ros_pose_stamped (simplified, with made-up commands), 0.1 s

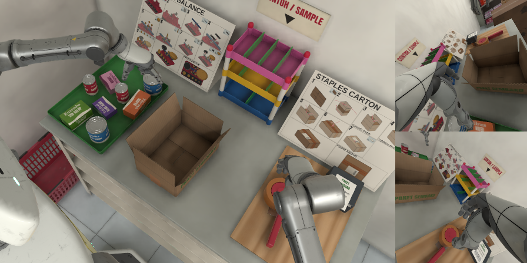R 601 -278 1122, 0 0 -100, 78 63 0, 59, tips 12 13 134, 25 88 136, 7 89 136, -12 89 131. L 602 283 1103, 0 0 -100, -63 78 0, 74, tips 9 10 133, 16 -112 134, 7 -47 81, -11 -43 71. Base. Camera 123 -284 2024, 42 28 -86, 64 -76 6
right_pose: {position: {x: 0.6011, y: -0.2776, z: 1.1221}, orientation: {x: 0.430, y: 0.903, z: 0.001, w: 0.000}}
right_gripper: {position: 0.0592}
right_thumb: {thumb_x: 0.0125, thumb_y: 0.0133, thumb_z: 0.1341}
right_index: {index_x: 0.0246, index_y: 0.0884, index_z: 0.1356}
right_middle: {middle_x: 0.0068, middle_y: 0.0890, middle_z: 0.1356}
right_ring: {ring_x: -0.0116, ring_y: 0.0894, ring_z: 0.1314}
left_pose: {position: {x: 0.6020, y: 0.2831, z: 1.1034}, orientation: {x: -0.333, y: 0.943, z: 0.000, w: 0.001}}
left_gripper: {position: 0.0736}
left_thumb: {thumb_x: 0.0088, thumb_y: 0.0100, thumb_z: 0.1330}
left_index: {index_x: 0.0163, index_y: -0.1124, index_z: 0.1341}
left_middle: {middle_x: 0.0065, middle_y: -0.0471, middle_z: 0.0805}
left_ring: {ring_x: -0.0109, ring_y: -0.0433, ring_z: 0.0715}
base: {forward: 0.0000, left: 0.0000, turn_left: 0.000}

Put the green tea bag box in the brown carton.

right_gripper: {position: 0.0593}
right_thumb: {thumb_x: 0.0126, thumb_y: 0.0132, thumb_z: 0.1341}
right_index: {index_x: 0.0246, index_y: 0.0886, index_z: 0.1356}
right_ring: {ring_x: -0.0115, ring_y: 0.0892, ring_z: 0.1314}
left_pose: {position: {x: 0.5963, y: 0.2916, z: 1.1005}, orientation: {x: -0.321, y: 0.947, z: 0.003, w: -0.005}}
left_gripper: {position: 0.0689}
left_thumb: {thumb_x: 0.0098, thumb_y: 0.0060, thumb_z: 0.1330}
left_index: {index_x: 0.0163, index_y: -0.1064, index_z: 0.1351}
left_middle: {middle_x: 0.0066, middle_y: -0.0469, middle_z: 0.0811}
left_ring: {ring_x: -0.0112, ring_y: -0.0433, ring_z: 0.0723}
base: {forward: 0.0000, left: -0.0001, turn_left: 0.000}
